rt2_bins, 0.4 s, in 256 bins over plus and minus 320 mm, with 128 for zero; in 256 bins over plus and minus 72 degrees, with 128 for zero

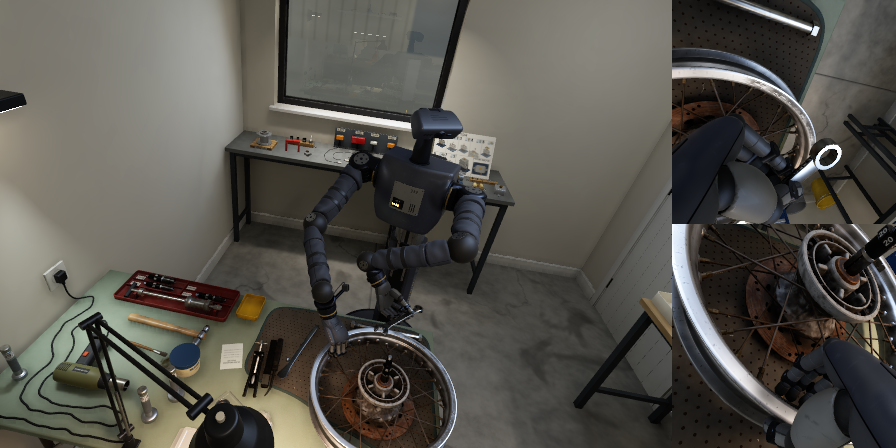R 606 -1 98, -4 -16 -99, 26 95 -16, 24, tips 16 28 123, 19 66 125, 4 68 126, -12 67 121, -28 61 109. L 472 193 260, 21 97 -9, 9 7 99, 0, tips 19 -39 124, 21 -53 126, 2 -50 124, -13 -48 120, -27 -49 108. Base. Camera 1409 334 1157, -76 -37 -54, -49 86 11

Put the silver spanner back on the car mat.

0 128 128 128 128 128 128 95 128 122 128 129 136 128 128 133 128 128 133 128 128 137 128 131 127 138 127 128 87 255 128 128 128 128 128 128 128 128 128 128 128 128 128 128 128 128 128 128
